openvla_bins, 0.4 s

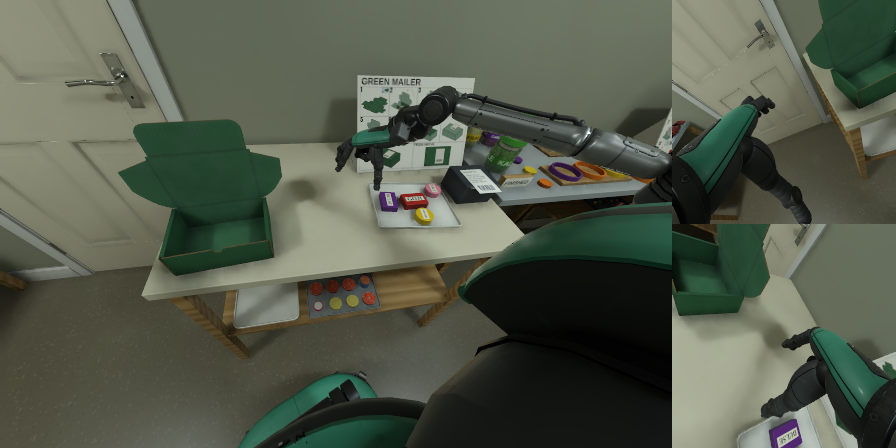R 53 -120 546, -15 65 74, -80 -52 29, 95, tips 16 -9 124, 23 99 126, 7 104 125, -10 40 66, -22 39 59. L -492 123 261, 1 50 87, 30 83 -47, 96, tips 16 36 106, 21 -130 107, 4 -130 108, -13 -131 105, -31 -125 83. Base. Head -30 42. Camera 483, 7 -66 -75

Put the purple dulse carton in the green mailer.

149 126 143 121 182 181 247 127 129 129 129 127 128 128 126 128 128 128 128 128 128 128 128 128 128 128 128 128 255 128 128 128 128 128 128 128 128 128 128 128 128 128 128 128 128 128 128 128 128
